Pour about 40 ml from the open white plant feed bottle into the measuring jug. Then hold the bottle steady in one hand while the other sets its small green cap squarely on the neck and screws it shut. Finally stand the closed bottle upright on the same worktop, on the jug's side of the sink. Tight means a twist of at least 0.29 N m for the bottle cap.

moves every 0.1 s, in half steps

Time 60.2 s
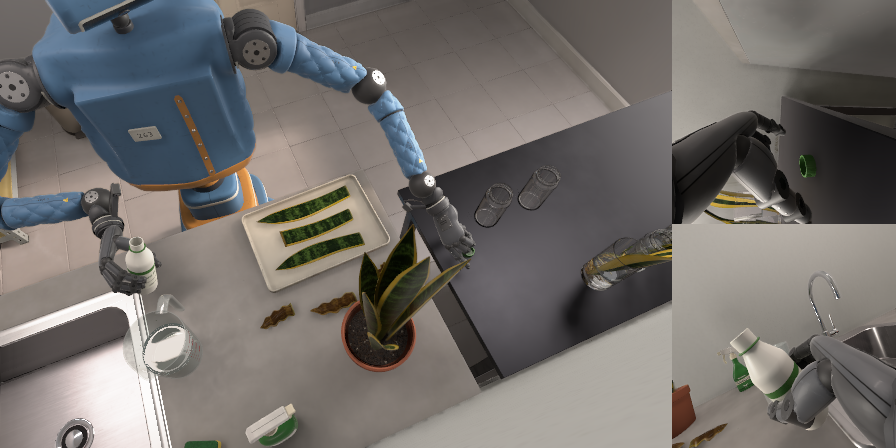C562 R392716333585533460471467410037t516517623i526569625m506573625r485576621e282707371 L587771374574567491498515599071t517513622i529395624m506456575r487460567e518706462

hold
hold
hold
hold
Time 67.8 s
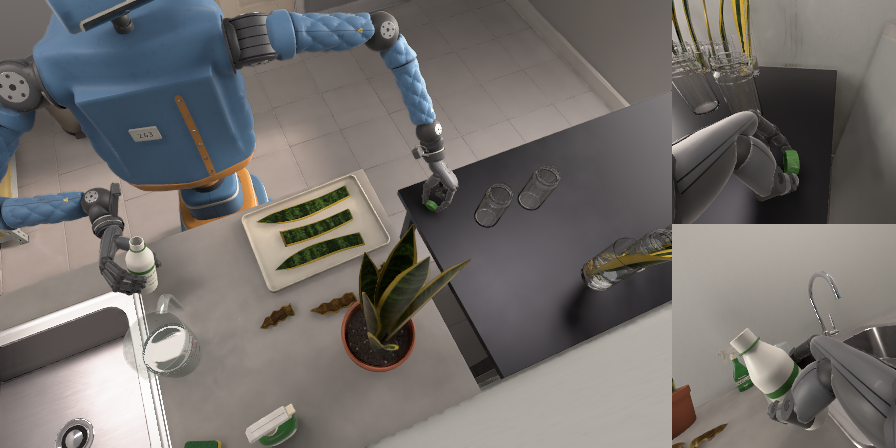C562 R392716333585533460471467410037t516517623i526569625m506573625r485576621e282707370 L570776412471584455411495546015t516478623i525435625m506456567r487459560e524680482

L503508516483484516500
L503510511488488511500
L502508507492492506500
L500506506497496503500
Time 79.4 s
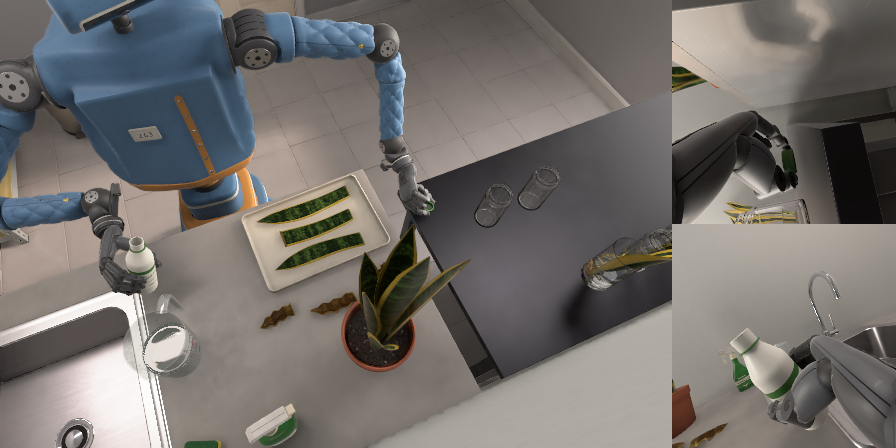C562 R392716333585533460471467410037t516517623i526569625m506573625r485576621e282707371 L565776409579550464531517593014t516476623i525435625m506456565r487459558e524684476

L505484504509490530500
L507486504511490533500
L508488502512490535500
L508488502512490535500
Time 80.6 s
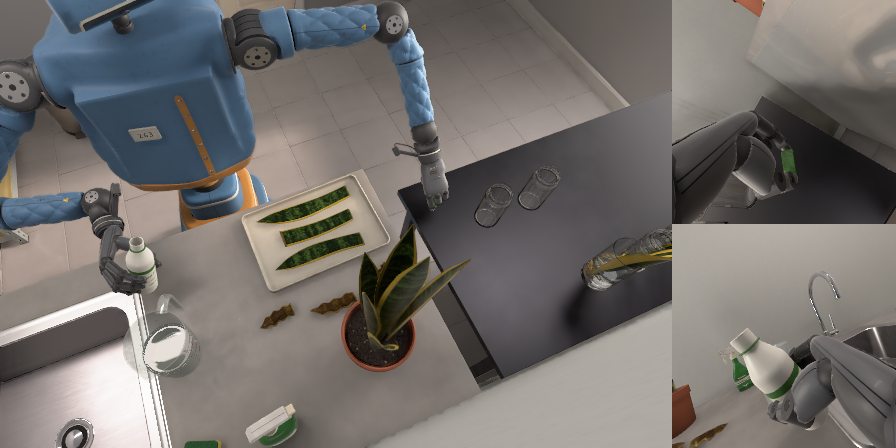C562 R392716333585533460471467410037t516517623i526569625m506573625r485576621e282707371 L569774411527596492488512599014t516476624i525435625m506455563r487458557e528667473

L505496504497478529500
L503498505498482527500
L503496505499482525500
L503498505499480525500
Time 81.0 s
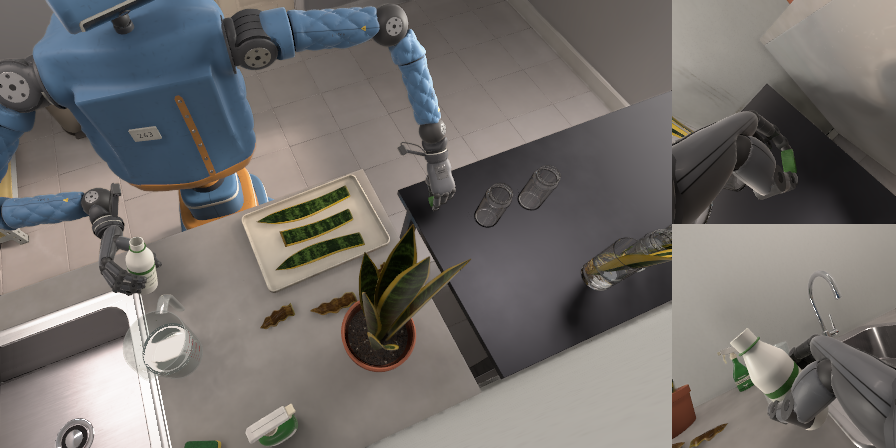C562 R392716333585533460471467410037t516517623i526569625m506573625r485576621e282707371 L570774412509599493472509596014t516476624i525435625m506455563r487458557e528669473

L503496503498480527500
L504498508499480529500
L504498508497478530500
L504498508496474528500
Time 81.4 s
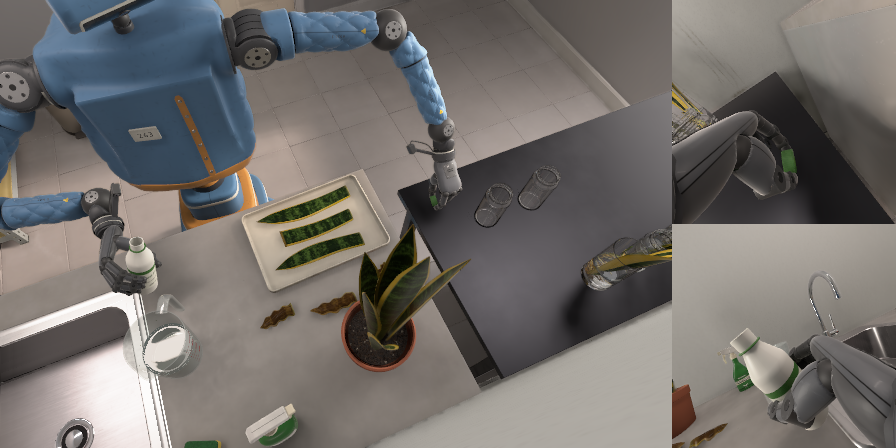C562 R392716333585533460471467410037t516517623i526569625m506573625r485576621e282707371 L571774413489599491456503590014t516476624i525435625m506455563r487458557e527672473

L502498507494474527500
L500500506490474524500
L500500506487472521500t504489498r500499499
L500500506486470519500
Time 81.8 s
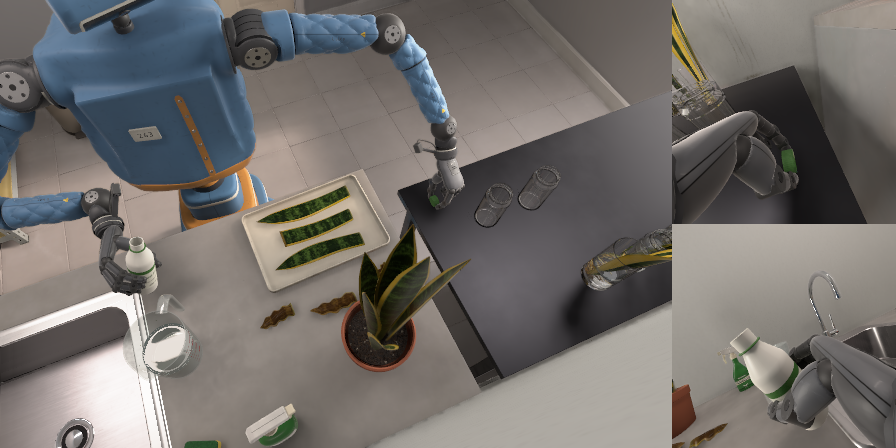C562 R392716333585533460471467410037t516517623i526569625m506573625r485576621e282707371 L572775414474594479438500578014t517476624i525435625m506455563r486457556e527675474

L500500506486470519500
L500502508486470519500
L500502508486470519500
L498502508486470519500
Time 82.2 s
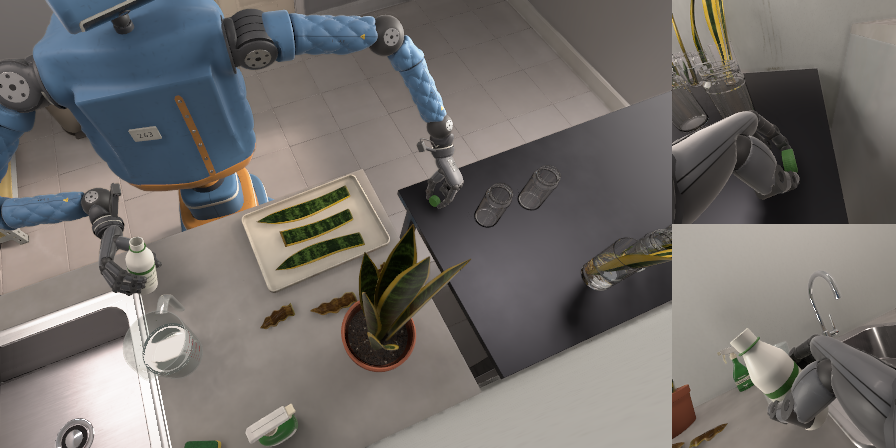C562 R392716333585533460471467410037t516517623i526569625m506573625r485576621e282707371 L572775414468587463422498562014t517476624i525435625m506455563r486457556e526677475

L498502506486472519500
L498502506486476517500
L498500506490478514500
L497498503493484510500t501489498
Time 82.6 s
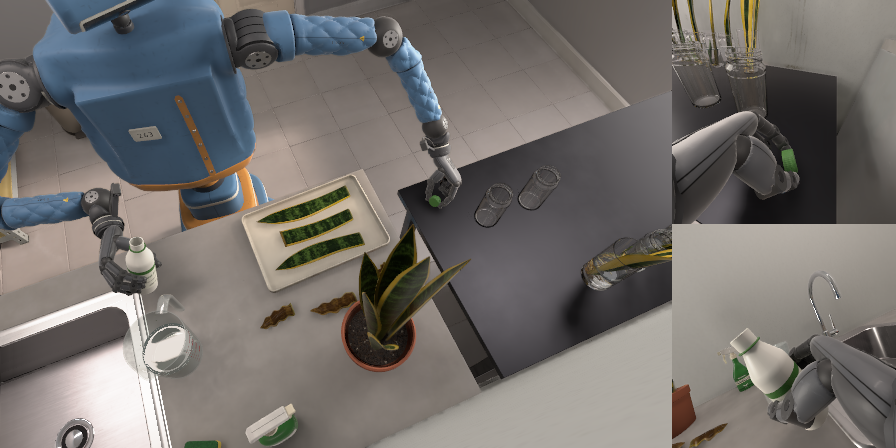C562 R392716333585533460471467410037t516517623i526569625m506573625r485576621e282707371 L572776415466579449413492548014t517476624i525435625m506455563r486457556e526679476

L497498503496490505500
hold
L497496501500500500500
L497496501
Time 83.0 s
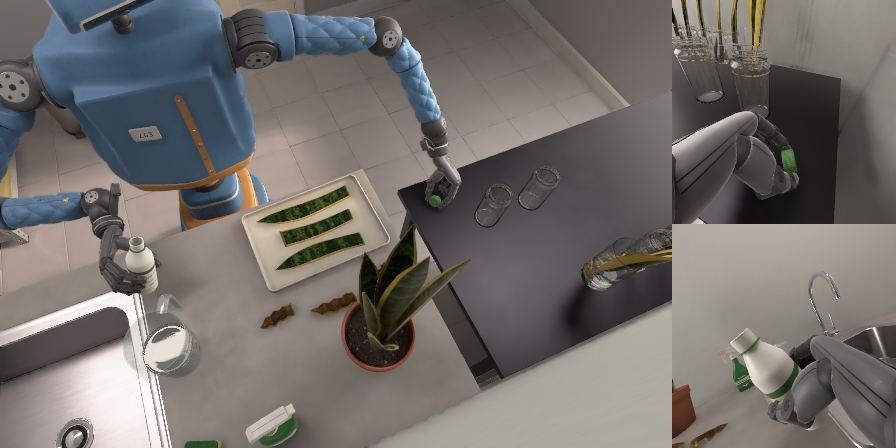C562 R392716333585533460471467410037t516517623i526569625m506573625r485576621e282707371 L572776415466578447411492546014t516476624i525435625m506455563r486457556e526679476

hold
hold
hold
L497498501
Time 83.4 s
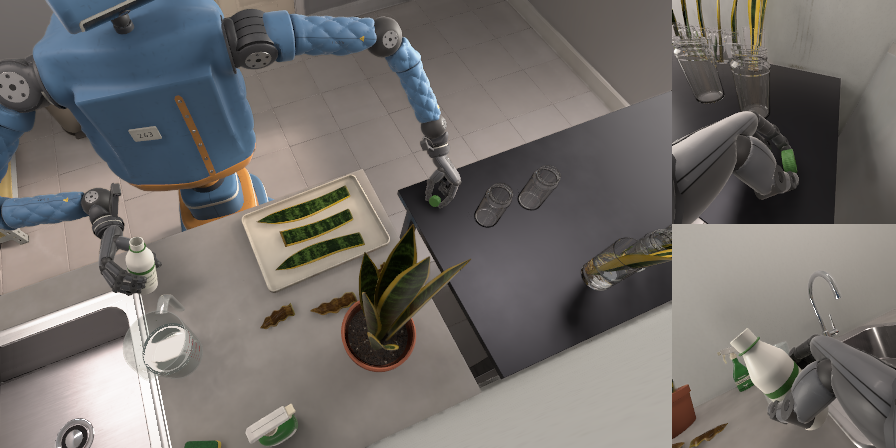C562 R392716333585533460471467410037t516517623i526569625m506573625r485576621e282707371 L572776415466578448411492546014t516476624i525435625m506455563r486457556e525680476

L497500501
L498504499
L501506498
L501506498
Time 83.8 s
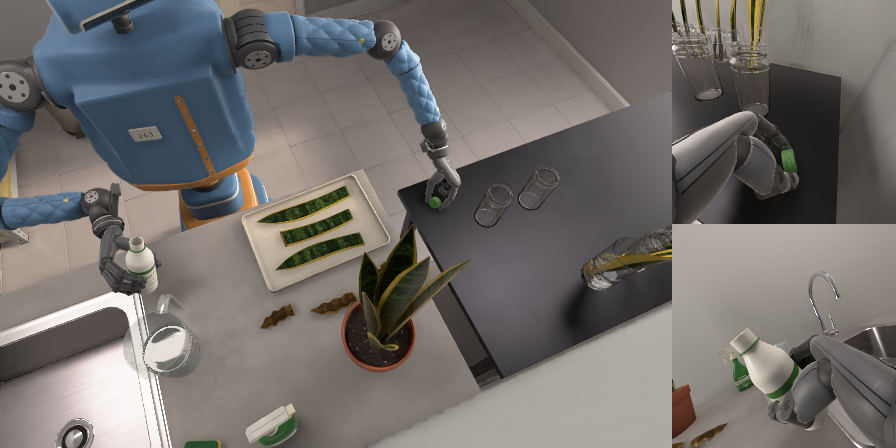C562 R392716333585533460471467410037t516517623i526569625m506573625r485576621e282707371 L572778414466578448411492546014t516476624i525435625m506455563r486457556e525682476

L500506500
L498504499
L499502502
L501498504
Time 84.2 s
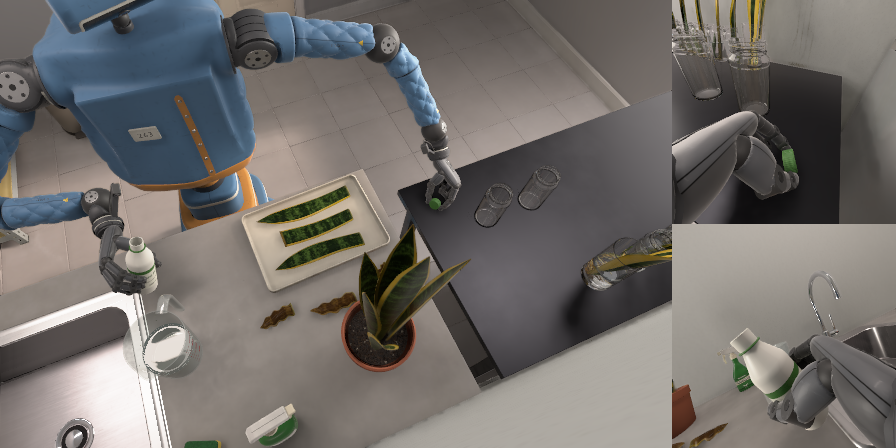C562 R392716333585533460471467410037t516517623i526569625m506573625r485576621e282707371 L573779414466578448411492546014t517476624i525435625m506455563r486457556e525684476

L502498507
L501498509
L501500509
L503500509
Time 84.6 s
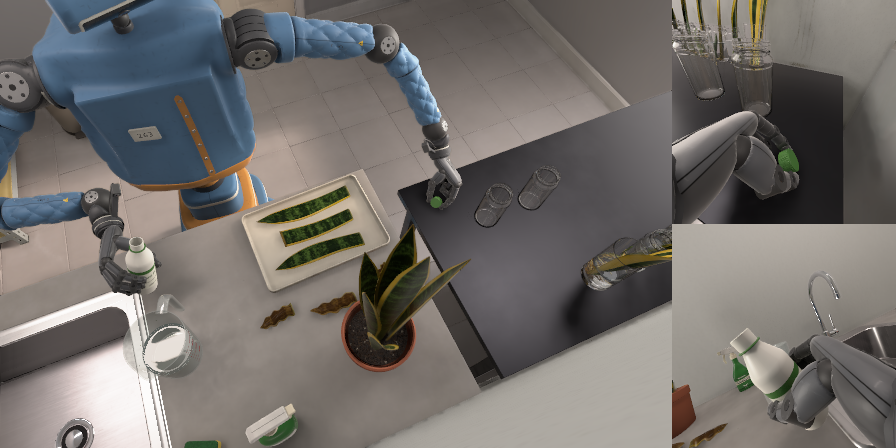C562 R392716333585533460471467410037t516517623i526569625m506573625r485576621e282707371 L573779415466578447411492546014t517476624i525435625m506455563r486457556e524684476

L501502509
L501502509
L502504507
hold
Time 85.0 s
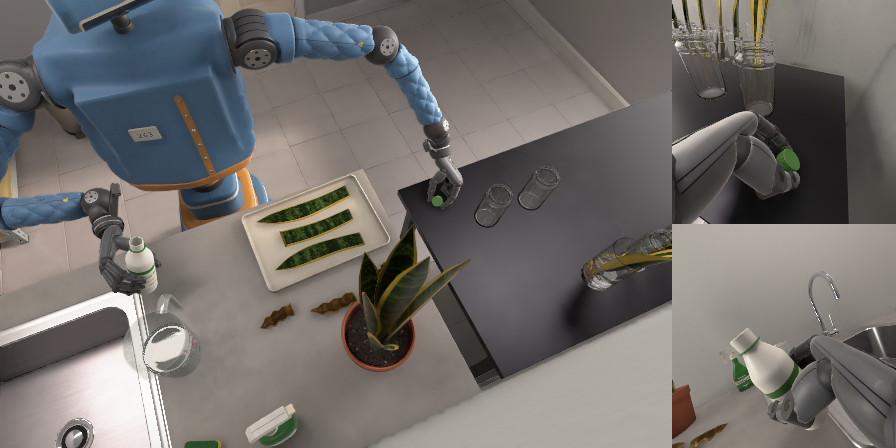C562 R392716333585533460471467410037t516517623i526569625m506573625r485576621e282707371 L574780416465578447411492546014t518476624i525435625m506455563r486457556e524686476

hold
Lt499489497
hold
hold
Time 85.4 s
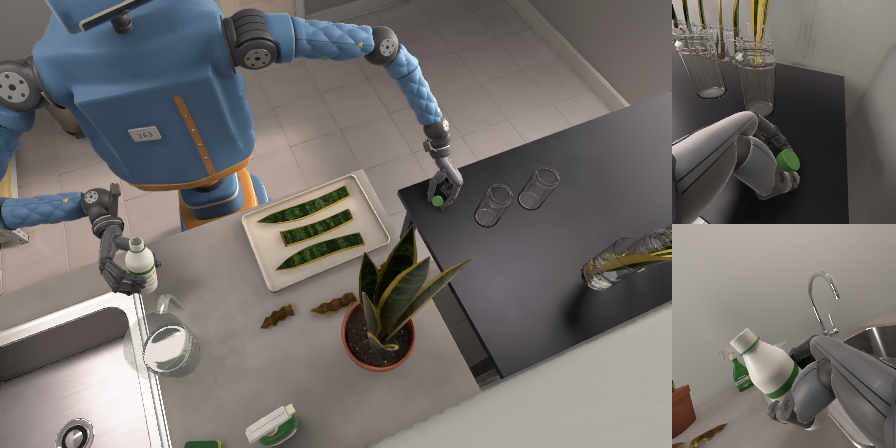C562 R392716333585533460471467410037t516517623i526569625m506573625r485576621e282707371 L574780416465578447411492546014t518476623i525435625m506455563r486457556e524686476

L498502506
L500504508t499492499i499508498
Lt500497500i500503500
Lt500501500i500499500
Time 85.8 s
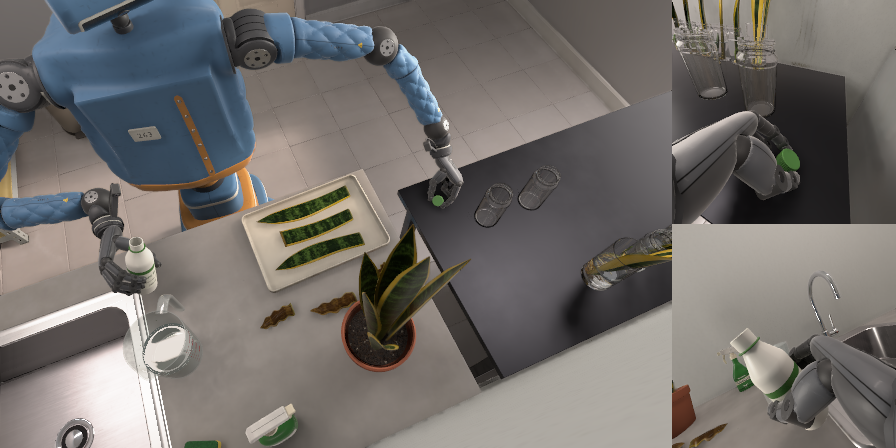C562 R392716333585533460471467410037t516517623i526569625m506573625r485576621e282707371 L575780417465578447411492546015t519476624i525434626m506455563r486457556e524686476

Lt499502500i500499500
Lt499502500i500499500
Lt498503500i500498500
Lt499506500i501492500m500500502r500501502
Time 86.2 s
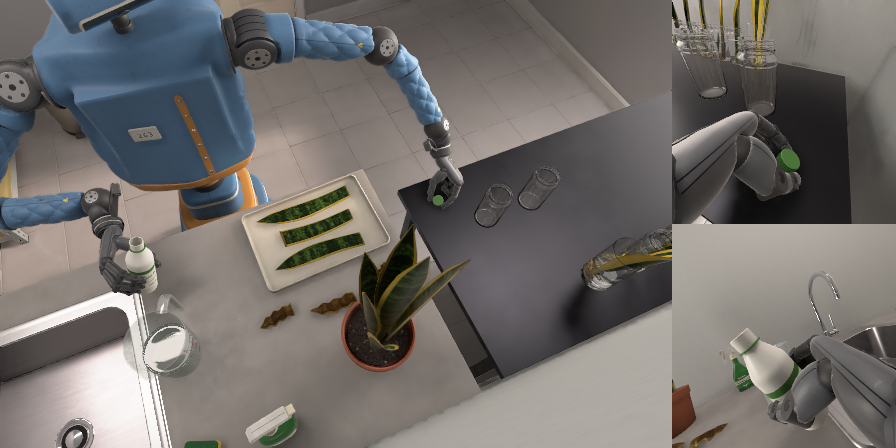C562 R392716333585533460471467410037t516517623i526569625m506573625r485576621e282707371 L575780417466578447411492546018t519478623i525433625m506455563r486457556e524686476

L497502503t498512500i502486499m500501506r500501505
L497502503500500500500t497513500i501485499m500502507r500501505
Lt497511499i501488499m500501507r500501505
Lt497507500i501493500m500500506r500501505
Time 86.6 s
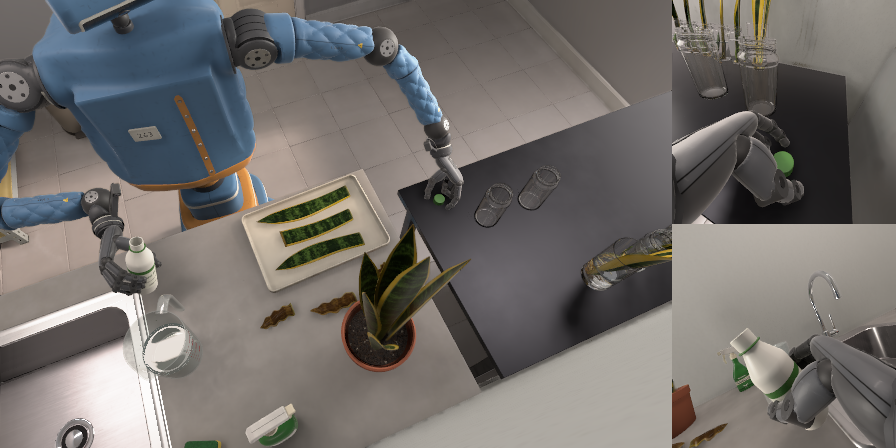C562 R392716333585533460471467410037t516517623i526569625m506573625r485576621e282707371 L575780417465578447411492546036t518490623i527418624m506457571r487459562e524686476

Lt498500500i500499500r500501505
Lt499494501i500504501
Lt499489500i499509500m500500499r500500499
Lt500485499i499512499m500500497r500500497
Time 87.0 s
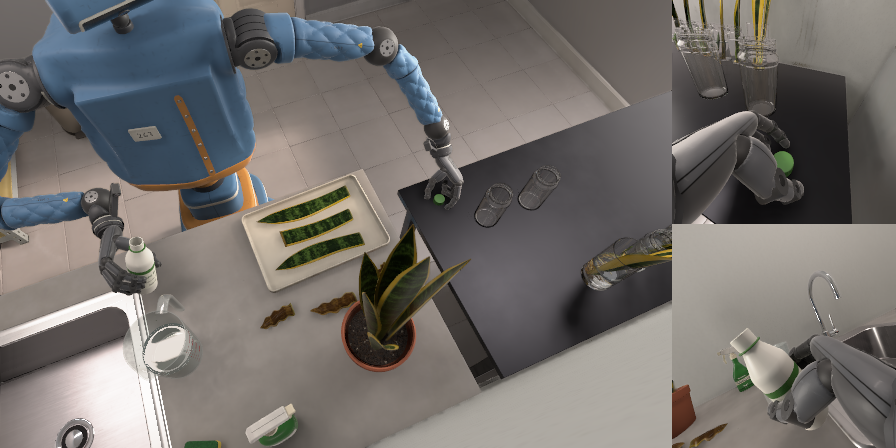C562 R392716333585533460471467410037t516517623i526569625m506573625r485576621e282707371 L575780417465577447411491546031t518487624i526424624m506457573r487459565e524686476

hold
Lt499489499i500506500m500500497r500500497
Lt497504500i500494501m500500503r500500503
Lt497507500
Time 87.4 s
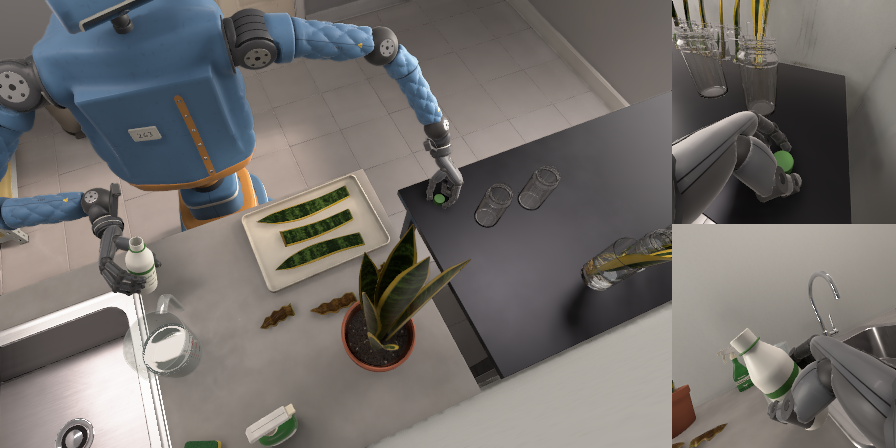C562 R392716333585533460471467410037t516517623i526569625m506573625r485576621e282707371 L575780417465578447411491546022t519481623i526427624m506457573r487460564e524686476

Lt496508501i501493501
L497500503t496507501i500495501
L495494503503502497500t496505500
L496488501508502494500t496505499i500496500
